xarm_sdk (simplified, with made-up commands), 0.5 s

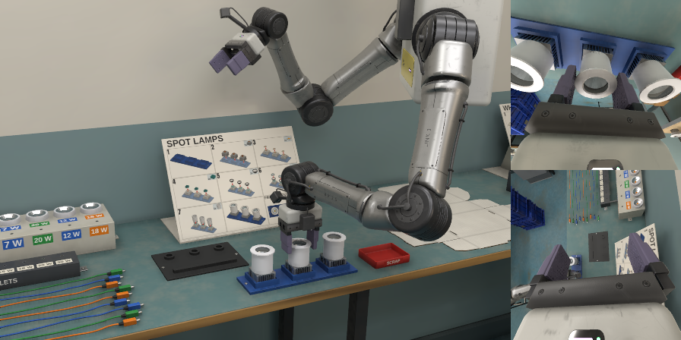R 555 7 493, 63 50 -60, 56 -82 -10, 94. L 343 203 88, 0 0 -100, -88 -48 0, 59. Base. Camera 323 1626 746, 9 -95 -31, -100 -10 1
right.set_servo_cartesian([554.9, 7.4, 492.7, -170.7, -52.5, 26.7])
right.set_gripper_position(850)
left.set_servo_cartesian([342.9, 203.1, 87.6, 179.7, 0.1, -61.3])
left.set_gripper_position(530)
base.move(0.0, 0.0, 0.0)

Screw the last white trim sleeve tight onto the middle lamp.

right.set_servo_cartesian([554.7, 7.4, 492.8, -170.7, -52.5, 26.7])
left.set_servo_cartesian([343.0, 202.8, 87.6, 179.7, 0.1, -72.0])
left.set_gripper_position(479)
